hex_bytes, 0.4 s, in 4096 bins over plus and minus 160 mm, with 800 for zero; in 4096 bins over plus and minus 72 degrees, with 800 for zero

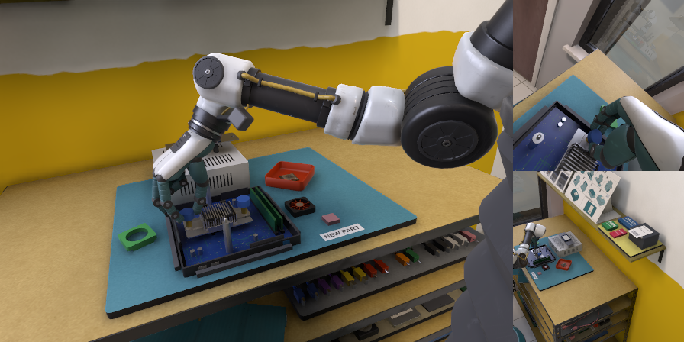R -142 287 471, 0 100 0, -91 0 -41, 17, tips 13 30 124, 24 61 125, 6 62 125, -10 41 57, -22 41 52. Base. Camera 356, -3 42 91, 100 7 0

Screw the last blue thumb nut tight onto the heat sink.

8008008007FD7F3D11F9F800800800800800800800800800800800800800800800800800800
